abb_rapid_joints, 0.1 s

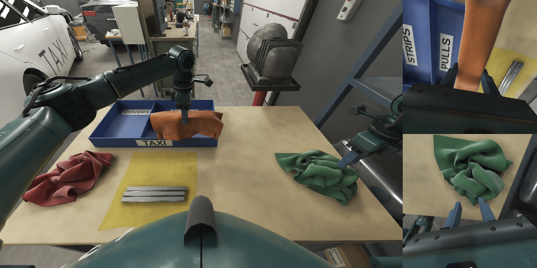R joints 93 88 -96 109 -91 88 0, 367 -453 150, 0 0 -100, 34 -94 0, 40. L joints 86 13 -81 64 83 -96 -39, 561 59 173, 0 1 -100, -100 0 0, 50. Torso joints 396. Base. Head 0 45. Camera 111 0 526, 71 0 -71, 0 -100 0
T_ROB_R: MoveAbsJ [93.3,88.2,-95.8,108.6,-90.7,87.8,0.3], vmax, fine, tool0;
T_ROB_R: g_MoveTo 39.6;
T_ROB_L: MoveAbsJ [86.4,12.5,-81.3,64.1,82.8,-95.9,-39.0], vmax, fine, tool0;
T_ROB_L: g_MoveTo 50.0;
Set_torso [395.7];
Set_base [0.0,0.0,0.0];
Set_head [0.0,45.0];

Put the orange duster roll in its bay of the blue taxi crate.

T_ROB_L: MoveAbsJ [86.6,12.5,-81.3,62.8,82.3,-95.4,-40.3], vmax, fine, tool0;
T_ROB_L: g_MoveTo 44.2;
Set_base [0.1,0.0,0.0];
